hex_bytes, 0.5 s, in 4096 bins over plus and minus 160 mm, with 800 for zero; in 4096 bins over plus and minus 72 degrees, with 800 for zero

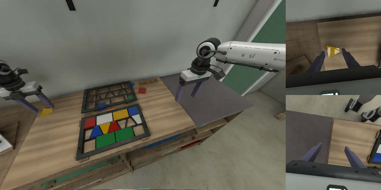R 237 389 362, 0 100 0, -95 0 -31, 96. L -576 451 330, 0 100 0, 93 0 36, 70. Base. Head 0 46. Camera 502, 0 72 70, 100 0 0

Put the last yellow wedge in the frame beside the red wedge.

80080080080080080040980E8008D3800800800B29800800800800800
